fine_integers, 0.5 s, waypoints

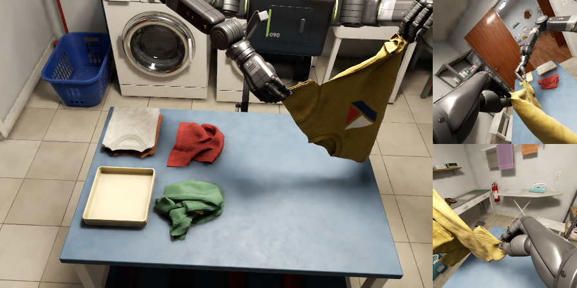R 495 -10 340, -8 71 -70, 97 22 12, 0, tips 15 41 125, 22 52 126, 4 50 127, -12 47 122, -28 49 109. L 441 260 514, 14 -40 -91, -29 86 -42, 0, tips 15 -43 124, 22 -55 127, 5 -51 125, -13 -47 122, -28 -49 109. Base. Camera 1363 -101 1034, -68 -7 -73, -12 99 2
49490,-971,33995,-14961,-19844,-7656,0,1503,4131,12491,2197,5208,12621,380,4993,12679,-1240,4684,12158,-2767,4863,10904,44132,25976,51376,-4840,29600,-6596,0,1530,-4251,12444,2235,-5466,12651,488,-5141,12534,-1256,-4662,12196,-2779,-4904,10907,0,0,0

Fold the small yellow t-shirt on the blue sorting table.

47380,-3506,40085,-16207,-21666,-6750,0,2185,8782,9475,1806,2396,11110,536,3308,11703,-1240,4678,12159,-2763,4858,10904,42655,27952,46993,-4079,29839,-6558,0,2175,-8710,9514,1901,-2687,11211,498,-3834,11806,-1256,-4656,12196,-2754,-4936,10902,-1,3,3
